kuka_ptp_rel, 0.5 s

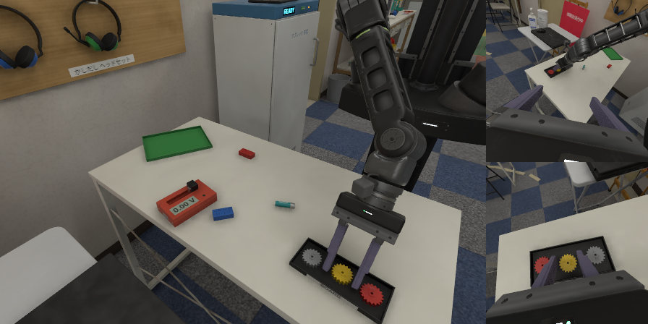R joints -12 70 11 70 102 -36 74, 718 15 740, 53 -2 -85, -4 -100 0, 46. L joints 4 -3 -28 124 43 53 64, 458 251 980, 46 -64 -62, -81 -59 0, 110. Torso joints 502. Camera 1059 37 1204, -65 -49 -58, -60 80 -1

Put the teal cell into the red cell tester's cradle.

R: PTP_REL {A1 -2.21, A2 -4.43, A3 0.77, A4 1.07, A5 3.27, A6 -7.13, A7 4.44}
R: GRIP(54.0)
